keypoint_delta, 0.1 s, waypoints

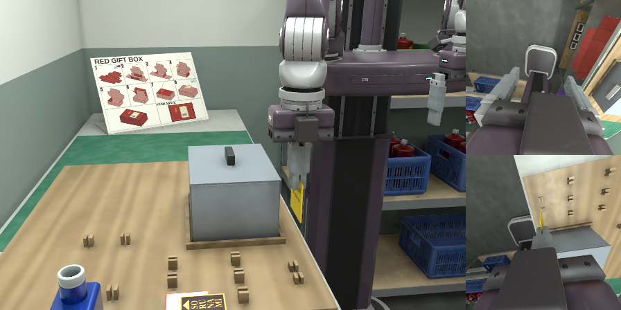R 106 275 663, 0 100 -1, -99 0 -11, 1. L 434 206 810, 0 100 0, -99 0 -12, 94. Base. Camera 1277, 0 33 94, 100 0 0

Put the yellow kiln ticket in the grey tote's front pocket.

R495466539496500501505500502 L500500500499500500499500500 B499500500
